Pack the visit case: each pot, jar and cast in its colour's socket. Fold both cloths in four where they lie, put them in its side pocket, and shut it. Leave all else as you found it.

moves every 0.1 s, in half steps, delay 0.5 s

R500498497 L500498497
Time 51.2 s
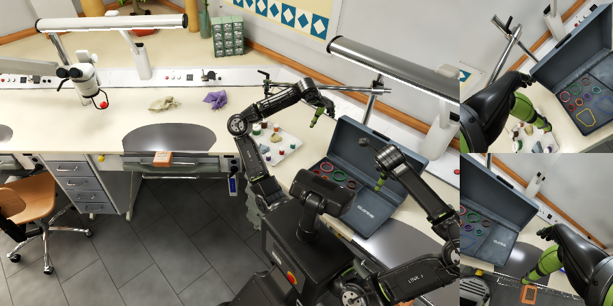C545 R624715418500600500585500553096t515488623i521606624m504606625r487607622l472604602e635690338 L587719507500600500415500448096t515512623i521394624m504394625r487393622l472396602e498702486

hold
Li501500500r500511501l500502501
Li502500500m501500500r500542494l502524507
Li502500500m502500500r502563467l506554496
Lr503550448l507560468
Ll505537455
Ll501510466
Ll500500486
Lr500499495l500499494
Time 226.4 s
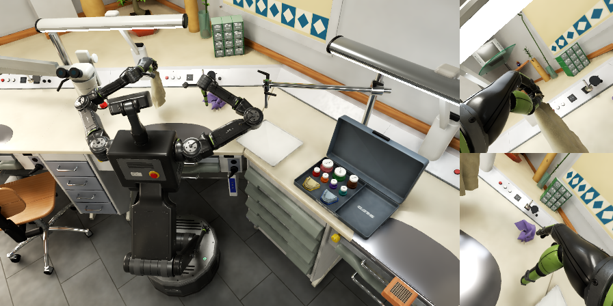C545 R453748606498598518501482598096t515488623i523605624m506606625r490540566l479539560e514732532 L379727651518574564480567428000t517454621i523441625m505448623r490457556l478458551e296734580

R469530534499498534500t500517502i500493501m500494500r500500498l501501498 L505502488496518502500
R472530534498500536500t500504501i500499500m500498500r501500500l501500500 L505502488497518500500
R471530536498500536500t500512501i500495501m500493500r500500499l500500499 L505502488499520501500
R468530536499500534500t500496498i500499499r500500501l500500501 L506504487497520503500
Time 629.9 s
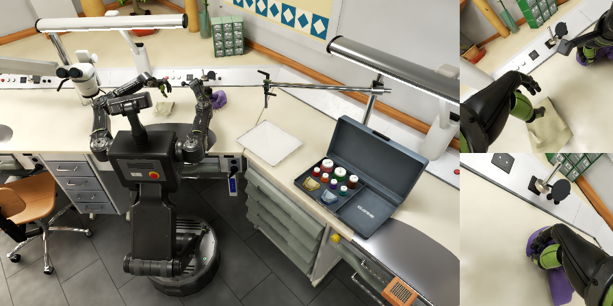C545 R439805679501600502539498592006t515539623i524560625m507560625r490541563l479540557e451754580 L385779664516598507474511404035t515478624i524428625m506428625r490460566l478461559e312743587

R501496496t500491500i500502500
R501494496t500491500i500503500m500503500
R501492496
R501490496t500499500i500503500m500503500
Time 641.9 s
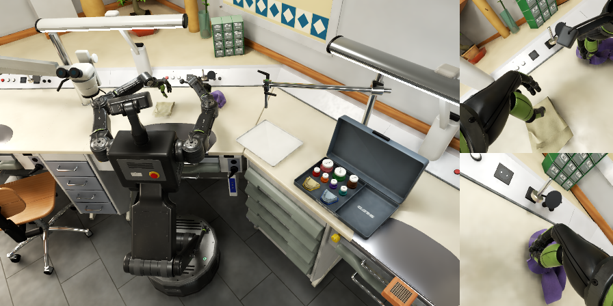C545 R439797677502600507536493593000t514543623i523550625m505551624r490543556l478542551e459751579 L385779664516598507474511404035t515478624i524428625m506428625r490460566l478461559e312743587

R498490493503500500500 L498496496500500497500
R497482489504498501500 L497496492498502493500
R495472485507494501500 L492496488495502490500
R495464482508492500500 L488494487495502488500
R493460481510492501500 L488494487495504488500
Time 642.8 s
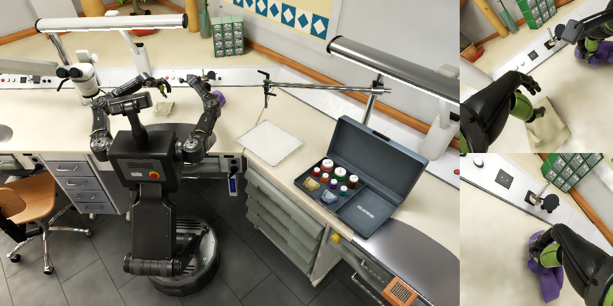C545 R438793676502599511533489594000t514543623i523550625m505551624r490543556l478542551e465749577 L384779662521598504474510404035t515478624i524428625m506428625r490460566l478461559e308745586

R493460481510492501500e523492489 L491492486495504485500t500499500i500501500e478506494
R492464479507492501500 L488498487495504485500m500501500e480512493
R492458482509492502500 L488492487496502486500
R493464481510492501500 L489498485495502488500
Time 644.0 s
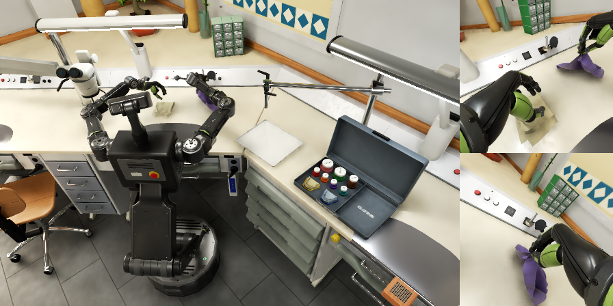C545 R433769665496595531518470594000t515544623i523549625m505550624r490543556l478542551e483742569 L378776654550586490469507405034t515477624i524429625m506429625r490460566l478461559e294753580

R489462477509494505500 L506494478492500488500
R490460475509494505500 L507492480492500488500
R489460474510494504500 L507494480494502486500m500501500
R487462475510492504500 L509496478494502486500
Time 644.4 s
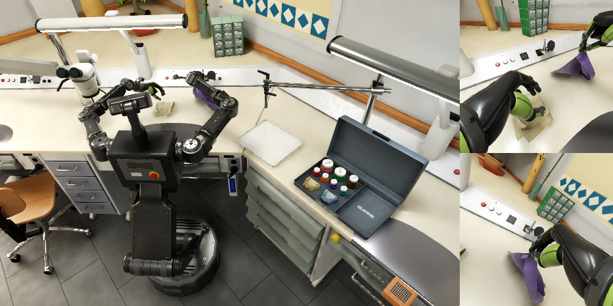C545 R430761661492592538514464592000t515544623i523549625m505550624r490543556l478542551e487740567 L377775651559580486468507406033t515477625i524429625m506429625r490460566l478461559e291756578

R489462477509492502500 L506496478492502488500
R489460477507494504500 L506496478492502488500
R487460475509494505500 L507494477492500488500
R487462475510494504500 L509494478494500486500t501496500i500503500m500502500r500500499
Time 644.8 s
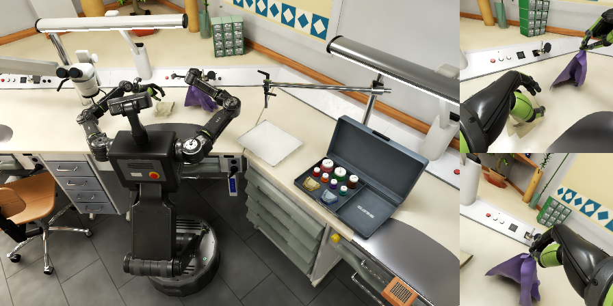C545 R428753656487589543511458590000t515544623i523549625m505550624r490543556l478542551e490738564 L378774647566573481468505405033t515477624i524429625m506429625r490460566l478461559e289759576

R489462477510494504500 L509494478494502486500t500501500i500501500m500499500r500499500
R489460477509494505500e508488491 L507494480492502488500t500500501m500499500r500499500e493506493
R489460477509494505500e509488490 L506496478494502489500t500501500m500499500r500500501
R490460475510494504500e508492491 L505496483497500492500
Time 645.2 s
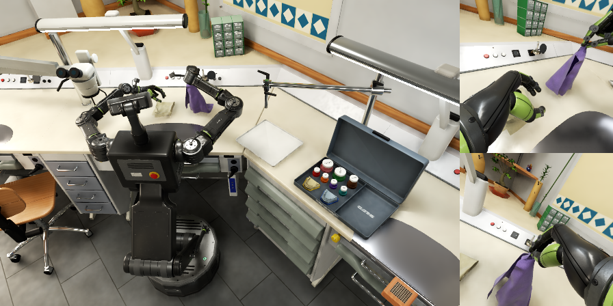C545 R425744651483586548508452587000t515544623i523549625m505550624r490543556l478542551e492736562 L380773643572565476467503406033t515477624i524429625m506430625r490460566l478461559e287761575

R489462474510494504500e507494493 L504498490497500495500
R487462475510494504500 L503496494
R487462478510494504500
R492472482507494504500
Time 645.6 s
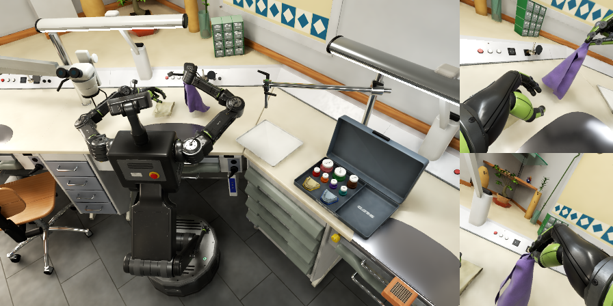C545 R422736647478581554506446584000t515544623i523549625m505550624r490543556l478542551e494734560 L382772638578556472466500406032t515477625i524430625m506429625r490459566l478461559e285763573

R495482488
R498490493
hold
hold
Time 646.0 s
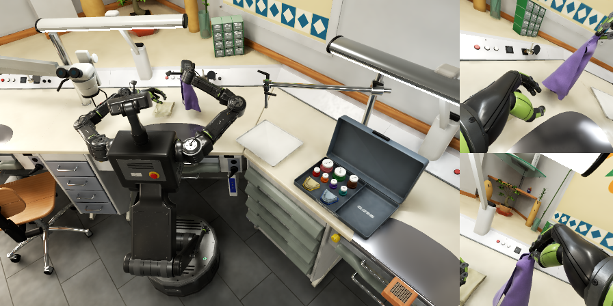C545 R419728642473577559504440580000t515544623i523549625m505550624r490543556l478542551e495733558 L382772636580553471466500406032t515477624i524430625m506430625r490460567l478461559e285764572

Rm500486491
hold
R501498499 L501498499
hold
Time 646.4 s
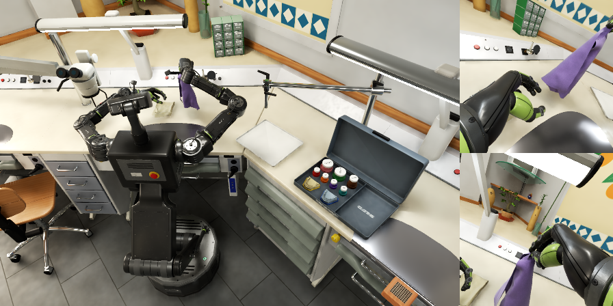C545 R418725640471575560503438579000t515544623i523550625m505550625r490543556l478542551e495732558 L382772636580553471466500406032t515477624i524430625m506430625r490460567l478461559e285764572

R500498500
hold
R501498499
hold
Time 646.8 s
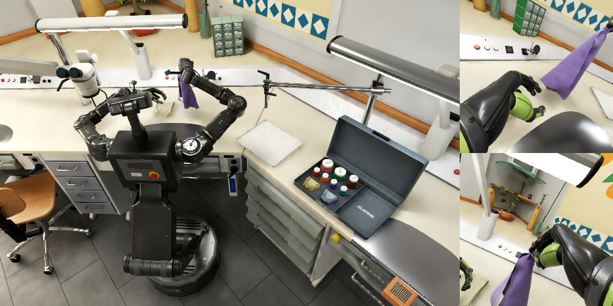C545 R418725640471575560503438579000t515544622i523550625m505550624r490543556l478542551e495732558 L382772636580553471466500406032t515477624i524430625m506430625r490460567l478461559e285764572

hold
hold
hold
hold
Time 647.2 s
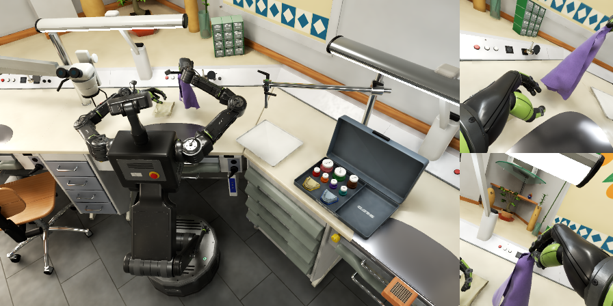C545 R418725641471575560503439579000t515544622i523550625m505550624r490543556l478542551e495733558 L382772637580553471466500406032t515477624i524430625m506430625r490460567l478461559e285764572

hold
hold
hold
hold
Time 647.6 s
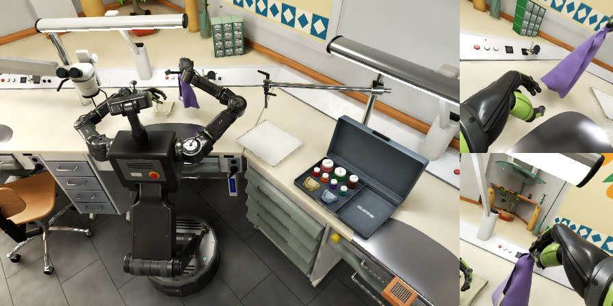C545 R418725641471575560503439579000t515544622i523550625m505550624r490543556l478542551e495733558 L382772637580553471466500406032t515477624i524430625m506430625r490460567l478461559e285764572

hold
hold
hold
hold
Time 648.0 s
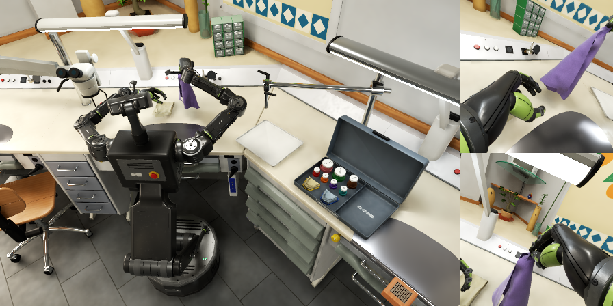C545 R418725641471575560503439579000t515544622i523550625m505550624r490543556l478542551e495733558 L382772637580553471466500406032t515477624i524430625m506430625r490460567l478461559e285764572

hold
hold
hold
hold
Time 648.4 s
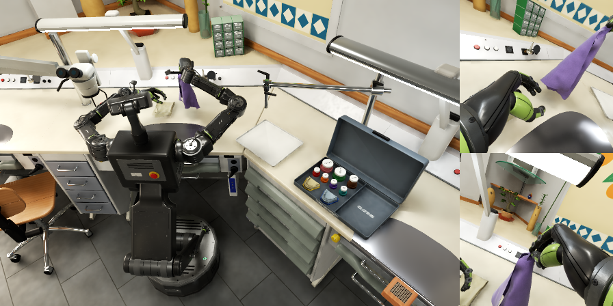C545 R418725641471575560503439579000t515544622i523550625m505550624r490543556l478542551e495733558 L382772637580553471466500406032t515477624i524430625m506430625r490460567l478461559e285764572

hold
hold
hold
hold
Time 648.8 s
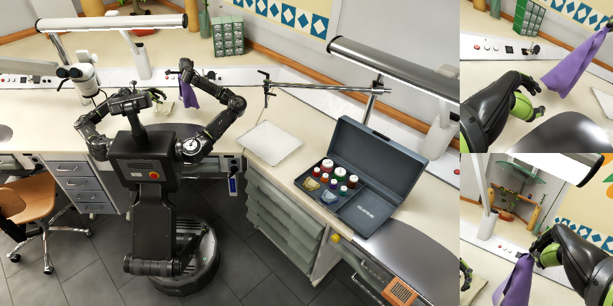C545 R418725641471575560503439579000t515544622i523550625m505550624r490543556l478542551e495733558 L382772637580553471466500406032t515477624i524430625m506430625r490460567l478461559e285764572

hold
hold
hold
hold
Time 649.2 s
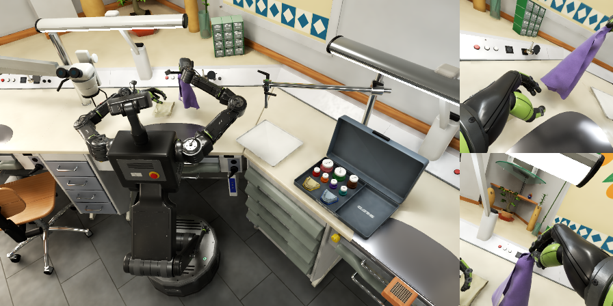C545 R418725641471575560503439579000t515544622i523550625m505550624r490543556l478542551e495733558 L382772637580553471466500406032t515477624i524430625m506430625r490460567l478461559e285764572

R503498497500504503500 L504496496500498500500
R504498498499508504500 L507496495500494500500
R506498500497512506500 L510496495500488500500
R509498502496516507500 L511496494500484503500i500501500
R510498504493518510500 L512496492500482503500t500495500i499503500m500502500r500500499
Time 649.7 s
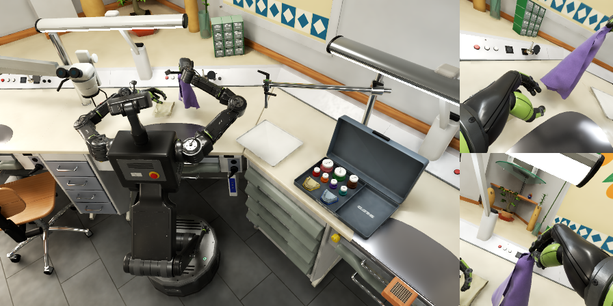C545 R418725641471575560503439579000t515544622i523550625m505550624r490543556l478542551e495733558 L382772637580553471466500406032t515477624i524430625m506430625r490460567l478461559e285764572

R510496504493518510500 L512496492501482501500t500501500i500501500m500499500
R511496502495518509500 L512496492500482500500t500501500i500499500m500501500
R510498501495518509500 L512494492499482501500t500501500i500499500
R509498502495518509500e486486506 L514494491500484503500
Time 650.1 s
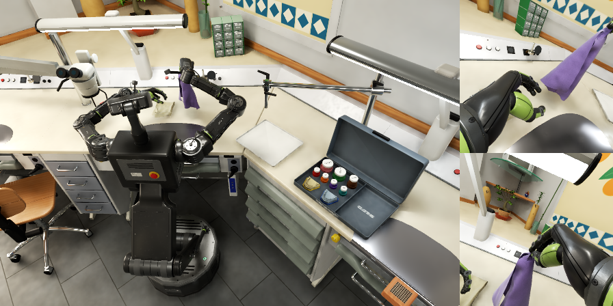C545 R419725641473575560510440579000t515544622i523550625m505550624r490543556l478542551e494732559 L384772636581553476472500404032t515477624i524430625m506430625r490460567l478461559e283762572

R510498504493518510500 L515496492501484501500e502486504
R511498502493518510500 L515496492500482500500e507494507
R510498501495518509500 L512496492499482501500e507498507
R510496504495518509500 L512494492499482501500
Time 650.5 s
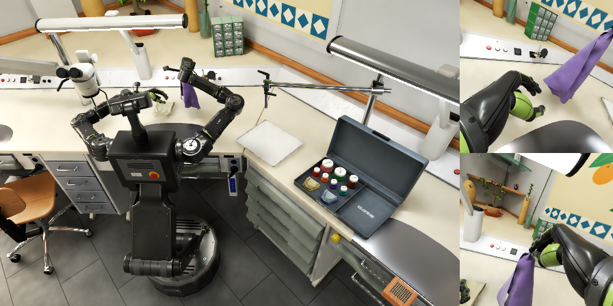C545 R422725642475576560525445579000t515545622i523550625m505550624r490543556l478542551e491731561 L386772635583554487485499401031t515476624i524431625m506430625r490460566l478461559e282758571

R509500502492518509500 L514496494501482501500
R509494502495518509500 L515494492501484501500
R510496501495518509500 L515496492499484501500
R511498502495518509500 L514496491499482501500t500496499i500503499m500502499
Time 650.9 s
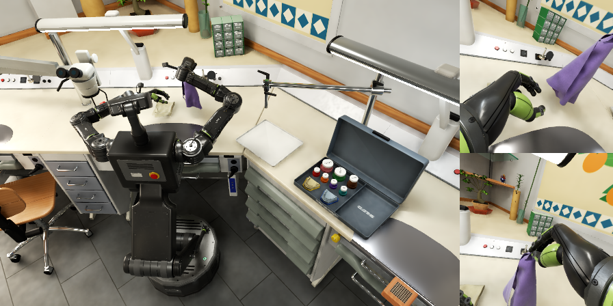C545 R424725644477577560539451578000t515545622i523550625m505550624r490543556l478542551e489729562 L389771634584555498498499400030t515475624i523431625m506431625r490460566l478461559e283757572

R510498504495518509500 L515496492501482501500t500501500i500501500m500499500
R510498504493518510500 L515496492501482501500t500497500i500502500m500501500
R509498502493518510500 L514496494499484501500t500502501i500499501m500499501
R511498502495518509500 L512496492499484501500t500496500i500502500m500502500
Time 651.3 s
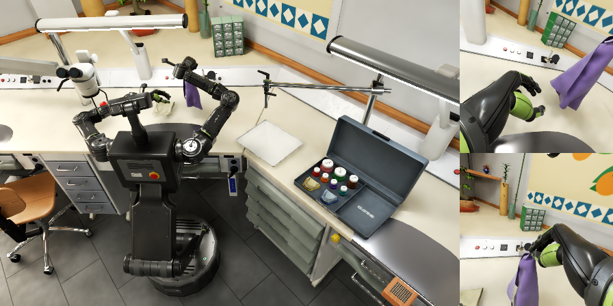C545 R426725645480578560553457573000t514545622i523550625m505550624r490543556l478542551e485728564 L392770634582556508510500401030t515475624i523431625m506431625r490460566l478461559e286758575

R509498502495518509500 L512496492501484501500t500501500i500499500m500501500
R509498502495518509500i496487494 L512496492501488501500
R509498502495518509500 L507496495500492500500
R509498502495514506500 L503496497500496500500
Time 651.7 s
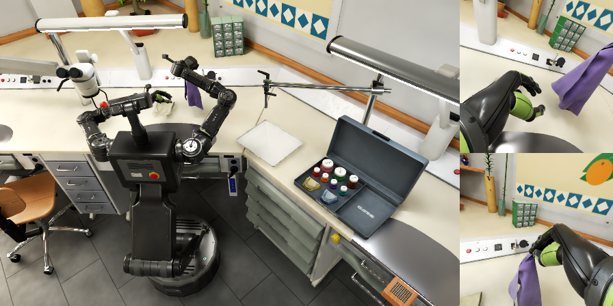C545 R428725646482579558565465567000t515550621i523547624m505547623r490543556l478542551e482727566 L395770633580557519524500403027t515474624i523433625m506431625r490460566l478461559e291759578

R506496500496508504500i496487493
hold
Rt504520489i496488494m500489494r499501499l500500499
Rt502512493i499493497m500493497r499501498l500501498
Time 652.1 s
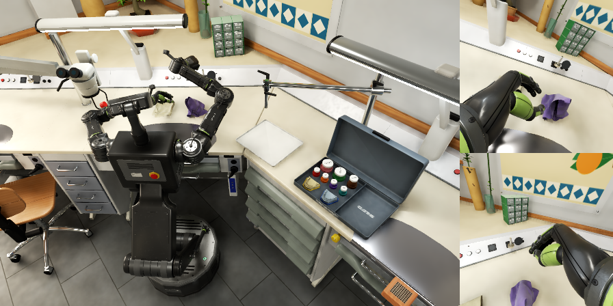C545 R430725647485580557576472559000t515550620i523547624m505548623r490543556l478542551e478725568 L397770632577557527533500406027t515474624i523432625m506432625r490460566l478461559e295760580

Rt501504497i500497499m500497499
R500500497t499496500i500502501m500501501r500501498l500501498
R504506496500494500500t498492502i501504502m501503502r500501500l500500501e515502495 L503502497499500504500
R509512492500488500500t498493501m500503502r500499501l500499501 L505506497498502511500
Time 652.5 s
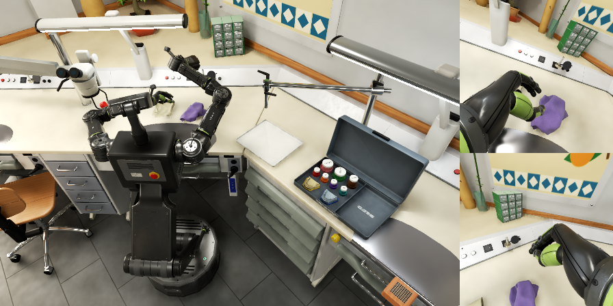C545 R431725647485581556580476556000t515550620i524546624m505548623r490543556l478542550e477725568 L397769632577557528534500406028t515475624i523432625m506432625r490460566l478461559e296759581

R518522489501478501500t498492501i502504501m500505502r500500503 L512508495497506519500
R522532487500470503500t498489502i502507502m499509503r500498506l502497504 L515514492496508523500m500499500
R523532486500468503500t497488503i502509502m500511503r500497508l501497509 L517514493496508526500
R522532485500468503500t499491502i500510502m500508501r500498505l501498508 L515514495494508527500
R522534485500468503500 L512512495494508527500
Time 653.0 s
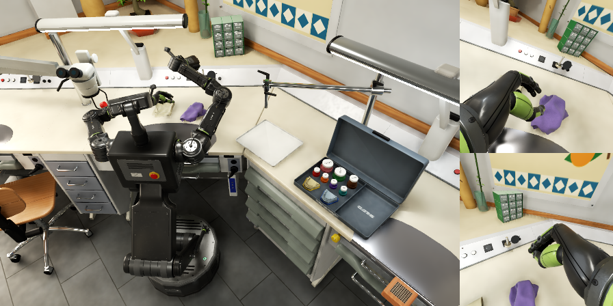C545 R431726647484581556578476558000t515547620i525549625m505548624r490544554l478543549e480726567 L397770632576559528534500406028t515475624i523432625m506432625r490460566l478461559e297758581

R522534485499468501500t501497501i499505499m501503499r500500502 L514514494494508524500
R520532486499468501500i499504499l500500501 L514514494494508524500e529476513
R520532486500468503500t501498501i499505499m501502500r500500502 L514516494496508526500e530474511
R519534485500468503500i499502499r500500502 L514514494496508526500
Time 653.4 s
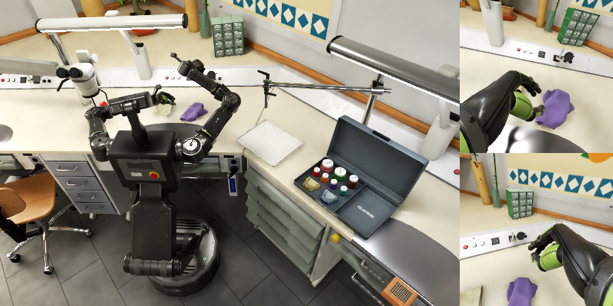C545 R435733644471581551564477573006t513536622i527556627m504557627r490541562l479539556e492734561 L400774631566572522529503404028t515475624i523432625m506432625r490460566l478461559e302754584

R518534486500468503500t501499500i499501499m500502500 L514516494493508526500t500501500i500499500
R515536489499468501500t501500501m501501500 L512518495494508527500
R514538491497468500500t501499500i500502499m501502499 L511520497496510526500
R508540491496468502500 L510524495497510524500
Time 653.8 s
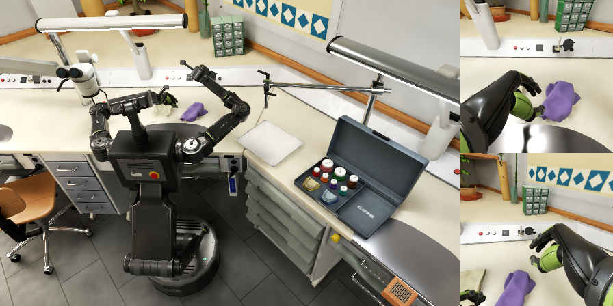C545 R440741642459581542545478586014t514532623i525561627m505561626r490541564l478539559e502742553 L403778630552584515522504403028t515475624i523432625m506431625r490460566l478461559e309749587

R504542493494468500500t500498500i500502500m500502500 L508528497499510526500
R501544493496470499500 L508528497499510526500
R501544493496470499500t500497500i500502500m500502500e500516500 L508528497499510526500
R503544494496470499500t500498500e497518503 L508528497499508526500
